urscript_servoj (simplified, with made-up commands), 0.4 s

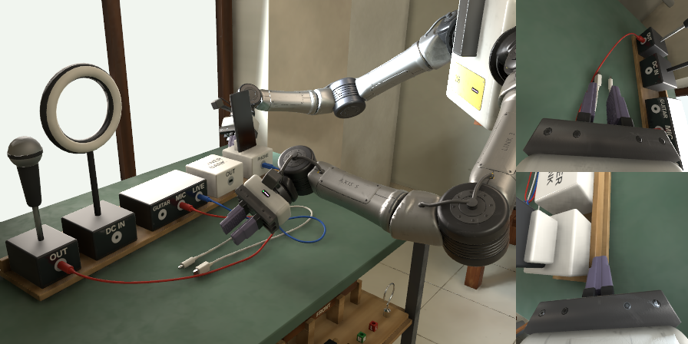R joints 48 24 -41 68 86 -69 141, 648 -120 44, 14 75 -65, 88 -40 -26, 0. L joints 39 48 -51 103 -1 -81 -72, 606 384 72, 71 50 -49, 70 -60 39, 20. Torso joints 253. Base. Camera 526 1212 529, 4 -92 -38, -100 -4 0
right: servoj([0.8421, 0.4120, -0.7206, 1.1946, 1.4969, -1.2085, 2.4549])
right: rq_move(255)
left: servoj([0.6823, 0.8373, -0.8947, 1.7918, -0.0116, -1.4168, -1.2600])
left: rq_move(201)
set_torso([0.253])
set_base([0.000, 0.000, 0.0000])

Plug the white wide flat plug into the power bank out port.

left: servoj([0.6715, 0.8407, -0.8592, 1.7316, 0.0220, -1.3747, -1.2144])
set_base([0.000, 0.000, 0.0001])
